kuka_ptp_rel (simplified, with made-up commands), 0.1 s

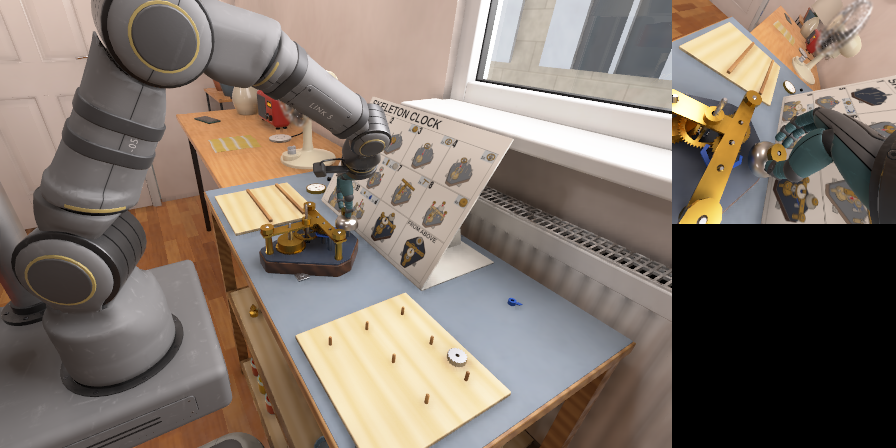R joints 22 22 29 104 32 45 -87, 481 123 94, 0 -1 -100, 34 94 -1, 29, tips 12 19 104, 20 60 105, 5 60 105. Torso joints 450. Base. Camera 154 -435 428, 41 76 -50, 88 -47 1

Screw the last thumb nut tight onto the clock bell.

PTP_REL {A1 -1.71, A2 4.78, A3 0.51, A4 -6.95, A5 -4.63, A6 8.30, A7 -5.26}
GRIP(29.1)
